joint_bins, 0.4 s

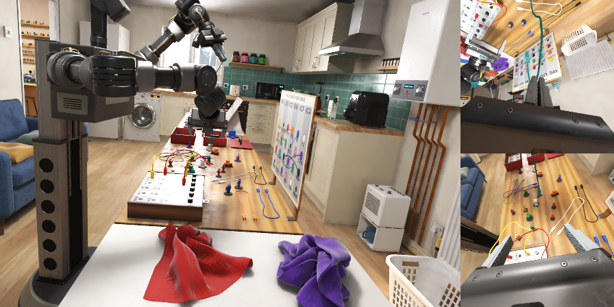R joints 90 45 -86 94 -55 38 53, 538 -156 1018, -14 77 -62, 99 17 0, 104. L joints 139 19 -95 102 -70 12 137, 545 50 1291, 58 -28 -77, 63 75 20, 3. Torso joints 705. Base. Camera 716 -1257 1215, -8 97 -23, 99 10 10

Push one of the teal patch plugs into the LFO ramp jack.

128 128 128 128 128 128 128 242 131 92 133 93 131 130 161 1 128 128 128 128
